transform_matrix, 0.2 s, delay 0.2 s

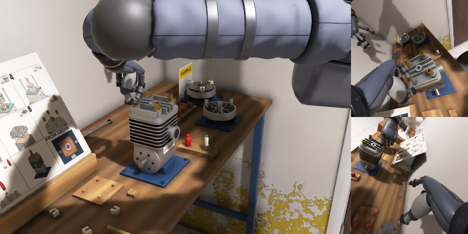R 600 -327 1092, 0 0 -100, 48 88 0, 96, tips 15 -12 123, 24 104 125, 7 106 125, -10 40 66, -21 39 59. L 511 -4 1001, 0 0 -100, 8 100 0, 2, tips 20 -34 106, 18 -58 109, 6 -44 65, -9 -41 58, -21 -40 53. Base. Camera 175 841 1380, 24 -88 -42, -97 -25 -1
right matrix: -0.877 0.481 0.000 0.600 0.481 0.877 -0.003 -0.327 -0.001 -0.003 -1.000 1.092; gripper: 0.096; thumb: 0.015 -0.012 0.123; index: 0.024 0.104 0.125; middle: 0.007 0.106 0.125; ring: -0.010 0.040 0.066; little: -0.021 0.039 0.059
left matrix: -0.997 0.081 -0.003 0.511 0.081 0.997 0.000 -0.004 0.003 0.000 -1.000 1.001; gripper: 0.002; thumb: 0.020 -0.034 0.106; index: 0.018 -0.058 0.109; middle: 0.006 -0.044 0.065; ring: -0.009 -0.041 0.058; little: -0.021 -0.040 0.053
base: 0.000 0.000 0.000

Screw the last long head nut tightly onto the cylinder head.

right matrix: -0.877 0.481 -0.001 0.600 0.481 0.877 -0.003 -0.326 -0.001 -0.003 -1.000 1.092; index: 0.024 0.105 0.124
left matrix: -0.923 0.384 -0.002 0.510 0.384 0.923 -0.001 -0.004 0.002 -0.002 -1.000 1.000; gripper: 0.000; thumb: 0.020 -0.053 0.095; index: 0.022 -0.040 0.096; middle: 0.006 -0.045 0.063; ring: -0.010 -0.042 0.056; little: -0.021 -0.041 0.052
